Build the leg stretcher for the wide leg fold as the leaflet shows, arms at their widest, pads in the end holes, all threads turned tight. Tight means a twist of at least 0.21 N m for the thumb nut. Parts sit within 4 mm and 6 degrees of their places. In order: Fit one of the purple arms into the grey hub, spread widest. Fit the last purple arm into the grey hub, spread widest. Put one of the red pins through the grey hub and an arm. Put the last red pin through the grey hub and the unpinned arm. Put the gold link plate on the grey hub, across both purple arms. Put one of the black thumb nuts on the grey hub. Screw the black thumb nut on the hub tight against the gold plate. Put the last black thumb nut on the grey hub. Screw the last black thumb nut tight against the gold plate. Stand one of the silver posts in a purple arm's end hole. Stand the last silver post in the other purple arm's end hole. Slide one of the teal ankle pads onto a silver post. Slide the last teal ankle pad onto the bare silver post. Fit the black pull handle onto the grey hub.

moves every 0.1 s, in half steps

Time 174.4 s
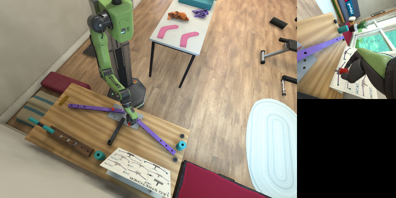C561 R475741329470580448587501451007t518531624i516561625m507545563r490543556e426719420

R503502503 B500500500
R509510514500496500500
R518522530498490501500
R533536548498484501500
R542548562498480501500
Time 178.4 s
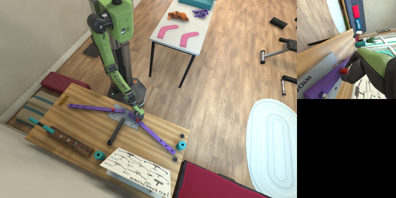C561 R488773348481579441596503472012t516528624i516565625m507545563r490543556e430726439

Ri500506500m500499506r500498506
Rt499496500i499504500m500498507r500497507
Rt499499500m499499507r500498506
Rm499500505r500499504
R501490502m500500502r500500503
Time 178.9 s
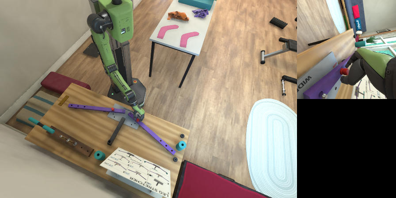C561 R488773348481579441596503472019t515523624i515570625m506543573r490540564e430726439

R503476508500498500500m500501502
R504466511
R504464511
R503474508
R501488504
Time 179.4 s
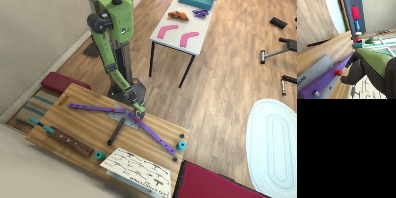C561 R489766350481578441596503473019t515523624i515570625m506544574r490540566e430727441

hold
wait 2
Rt500497501i500505501
Rt499486502i499517502
Rt500475501i500524500
Rt500471498i500528497
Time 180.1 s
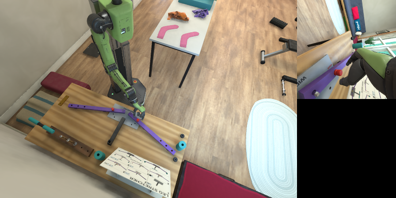C561 R489766350481579441596503473033t515515626i515582627m506544574r490540566e430727441

Rt501478497i501520496
hold
Rt500495499
hold
hold
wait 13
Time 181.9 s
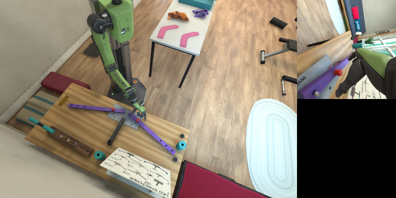C561 R489765350481579441596503473072t515488623i515606623m506544574r490540566e430727441

R481494506494506489500t500506501i500486502
R458486514487514475500t500511501i500481497
R425480528483520462500t500513501i500483495
R400478536480520452500t500511498i500486485
R382480544478510455500t500511492i501489486
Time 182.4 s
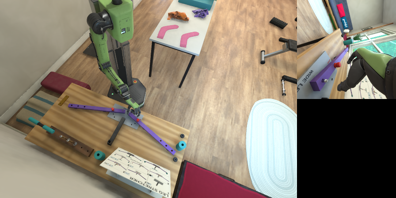C561 R476762355493575434590476463047t515502624i515584618m506544574r490540566e411729451

R377482548481498462500t500513484i500494491
R378486550483484474500t500511485i500497496
R380490551488470483500t500508493i500500499
R383494554492460490500t500506502i501492497m500500498r500500499
R388500557499452496500t500501499i500499500m500500501r500500501
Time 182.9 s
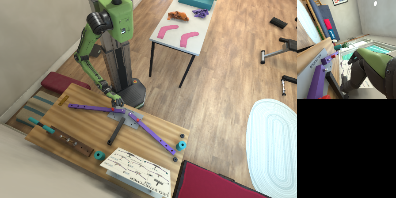C561 R445758368521566428586452482027t516517610i516575607m506544574r490540566e367712456

R391506558506452498500t500504498i501494499m500500499r500500499
R391510558516454497500t500497496i499503501m500500501r500500501
R388512557528460495500t501500497
R388512555535468492500
R388510555540478493500
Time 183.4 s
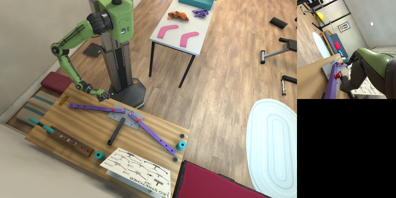C561 R418761384548574453585448507026t516518606i516575608m506544574r490540566e345685443

R386506556542484494500
R385504554545490495500
R387500553548498499500
R388500551547504501500
R390498550544506504500
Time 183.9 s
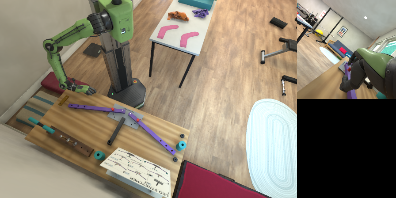C561 R392762398554583486583445493026t517519606i516575608m506544574r490540566e342674439

R401496544537508504500
R418496538532510506500
R440498529525510504500
R458498520516506503500
R478498510507504502500
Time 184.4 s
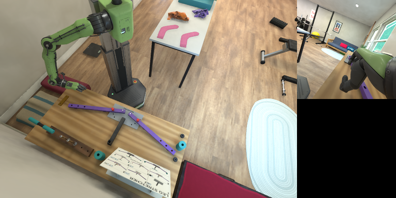C561 R369761409550586507584454471026t517519606i516575608m506544574r490540566e340671441

hold
R500500500501500502500
R502500499
hold
hold
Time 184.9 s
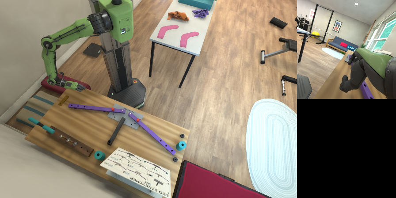C561 R368761409550586508584455470026t517519606i516575608m506544574r490540566e340671441

B500500506
B500500516
B500500529
R504500499500500500500 B500500540
B500500551
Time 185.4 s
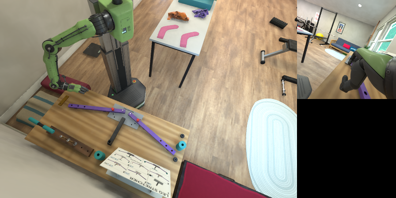C561 R377761403549586513586455478026t517519606i516575608m506544574r490540566e345671434

B500500560
R502498499 B500500568
B500500574
B500500578
B500500581
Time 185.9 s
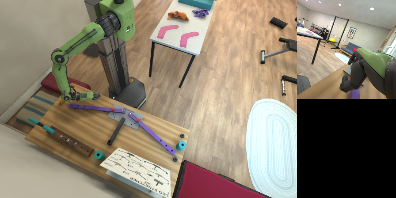C561 R404761389544586525589454501026t517519606i516575608m506544574r490540566e364671412

B500500582
B500500581
B500500578
B500500574
B500500569
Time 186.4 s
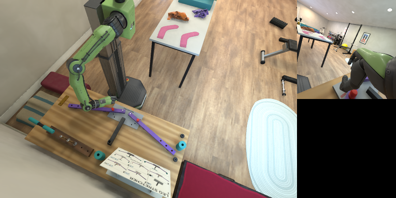C561 R434761383536586535586455524026t517519606i516575608m506544574r490540566e392671393

B500500561
B500500551
B500500540
R498500501 B500500529
B500500518
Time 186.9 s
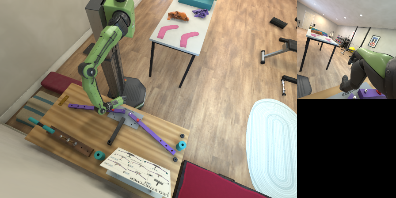C561 R455761384529586541580455538026t517519606i516575608m506544574r490540566e412670386

R496500499 B499500505
B495500490
B487500472
B478501456
B471501442
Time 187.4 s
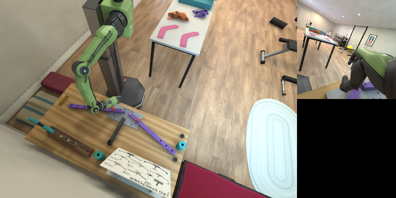C561 R444761384531587539583455534026t517519606i516575608m506544574r490540566e401670389

R492500503 B466502433
R496500501 B463502428
B463502428
B465502432
B469502438
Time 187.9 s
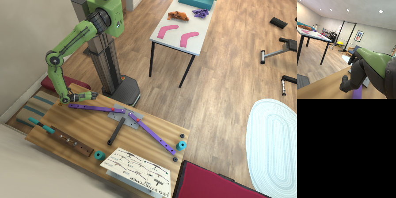C561 R396761392540586530588455512026t517519606i516575608m506544574r490540566e357671407

B474501450
B482501466
B491500483
R508500497
hold
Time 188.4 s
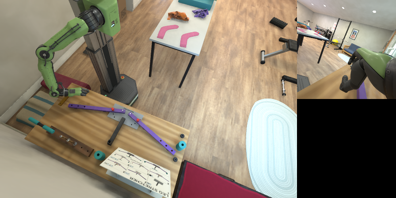C561 R377761399543586525589454503026t517519606i516575608m506544574r490540566e339671419

hold
hold
hold
hold
hold
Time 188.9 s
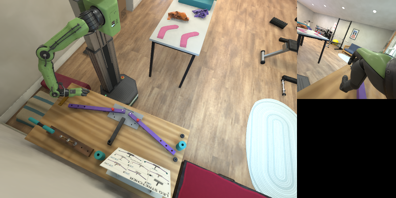C561 R377761399543586526589455503026t517519606i516575608m506544574r490540566e340671418

hold
R500502500
R500506500e500506500
R500508500
R500504500
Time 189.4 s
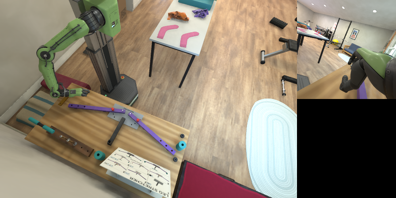C561 R377762399543586526589455503026t517519606i516575608m506544574r490540566e339672418

hold
hold
R477506499500504506500
R447514495503510514500
R417522492503518520500
R395526489501524527500
